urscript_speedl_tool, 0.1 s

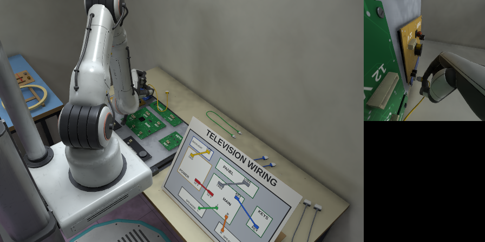R -150 896 1226, 63 45 64, -64 -16 75, 0, tips 22 58 154, 27 73 156, 9 64 88, -15 61 79, -32 60 72. Base. Camera 967, 0 67 74, 100 0 0

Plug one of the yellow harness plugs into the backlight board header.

speedl(in_tool([0.005, -0.007, 0.007, 0.00, 0.00, 0.00]), a=5)
rq_move(255)
set_thumb([0.000, 0.000, 0.000])
set_index([0.000, 0.000, 0.000])
set_middle([0.000, 0.000, 0.000])
set_ring([0.000, 0.000, 0.000])
set_little([0.000, 0.000, 0.000])
set_base([0.000, 0.000, 0.00])
